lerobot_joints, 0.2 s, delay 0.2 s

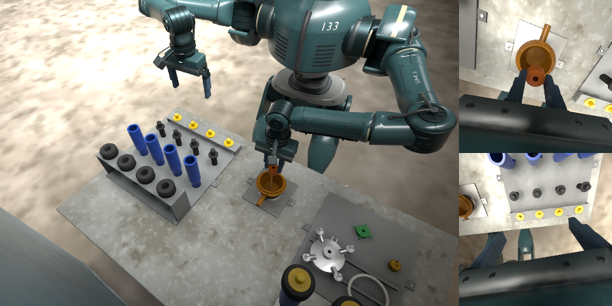R joints 112 70 -94 127 -74 99 -121, 337 -272 1027, -1 -1 -100, 0 -100 1, 110. L joints 88 23 -99 108 -96 81 -94, 388 38 869, 1 0 -100, 1 -100 0, 31. Torso joints 364. Base. Camera 868 186 1537, -54 -34 -77, -48 88 -5
{"right_j1.pos": 111.6, "right_j2.pos": 69.8, "right_j3.pos": -93.7, "right_j4.pos": 127.4, "right_j5.pos": -73.8, "right_j6.pos": 99.1, "right_j7.pos": -121.3, "right_grip.pos": 100, "left_j1.pos": 87.7, "left_j2.pos": 23.0, "left_j3.pos": -99.1, "left_j4.pos": 108.0, "left_j5.pos": -95.8, "left_j6.pos": 81.2, "left_j7.pos": -94.0, "left_grip.pos": 28, "t1.pos": 364.4, "forward.pos": 0.0, "left.pos": 0.0, "turn_left.pos": 0.0}

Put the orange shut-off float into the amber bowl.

{"right_j1.pos": 111.7, "right_j2.pos": 69.8, "right_j3.pos": -93.7, "right_j4.pos": 127.5, "right_j5.pos": -73.7, "right_j6.pos": 99.1, "right_j7.pos": -121.3, "right_grip.pos": 100, "left_j1.pos": 83.9, "left_j2.pos": 21.7, "left_j3.pos": -103.8, "left_j4.pos": 105.1, "left_j5.pos": -100.7, "left_j6.pos": 76.1, "left_j7.pos": -94.2, "left_grip.pos": 24, "t1.pos": 364.2, "forward.pos": -0.1, "left.pos": 0.0, "turn_left.pos": 0.0}
